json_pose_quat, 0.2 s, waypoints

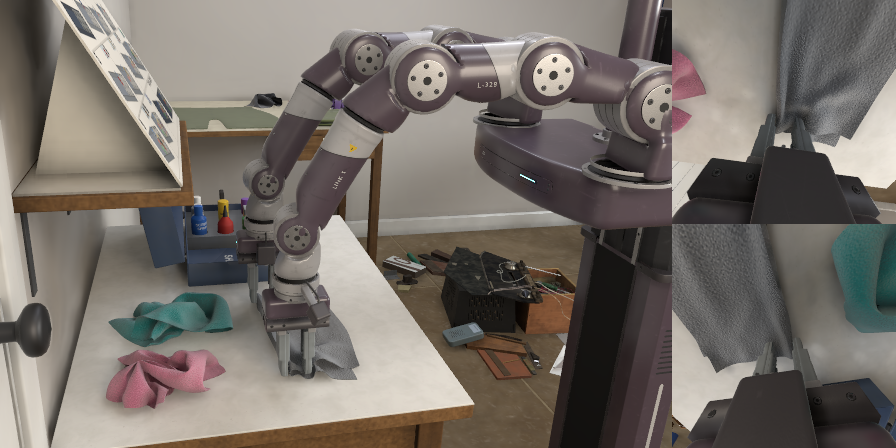R 554 -131 21, 1 0 -100, 100 0 1, 26. L 537 117 20, 0 0 -100, -100 -1 0, 26. Base. Camera 694 976 574, -23 -91 -35, -97 23 3
{"right": {"position": [0.554, -0.131, 0.021], "rotation": [0.003, 0.707, 0.707, 0.006], "gripper": 0.026}, "left": {"position": [0.537, 0.117, 0.020], "rotation": [0.002, 0.710, -0.704, 0.000], "gripper": 0.026}, "base": [0.000, 0.000, 0.000]}

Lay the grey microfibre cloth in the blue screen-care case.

{"right": {"position": [0.555, -0.130, 0.023], "rotation": [0.001, 0.708, 0.706, 0.004]}, "left": {"position": [0.537, 0.117, 0.023], "rotation": [-0.001, 0.710, -0.704, -0.001]}}
